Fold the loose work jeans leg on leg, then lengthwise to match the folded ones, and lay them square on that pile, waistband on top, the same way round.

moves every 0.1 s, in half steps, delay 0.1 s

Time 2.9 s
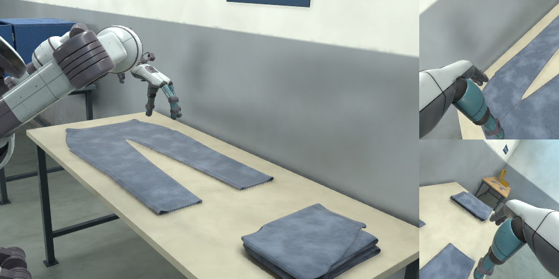C519 R458605615512598488572483432119t521487652i530630654m506630655e419548527 L374613789501600500407501464119t521513652i530370654m506370654e260628774

B500500528
B500500546
B500500559
B500500564
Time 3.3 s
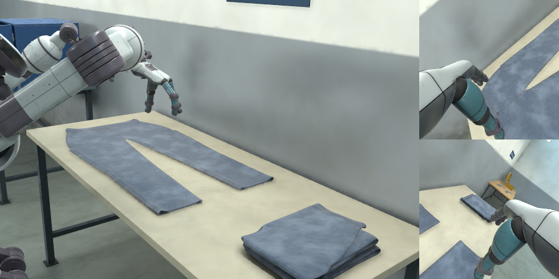C519 R456605631513599489578483439119t521487652i530630654m506630655e424548536 L356613796500600500411500455119t521513652i530370654m506370654e247628772

B500500561
B500500550
B500500534
B500500515
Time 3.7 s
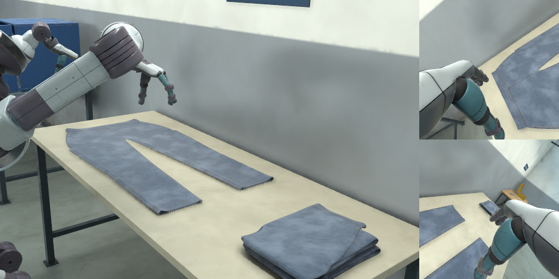C519 R448605660515598491586482453119t521486652i530630654m506630655e432548562 L323613806501600500419501441119t521514652i530370654m506370654e218628763

hold
hold
hold
hold
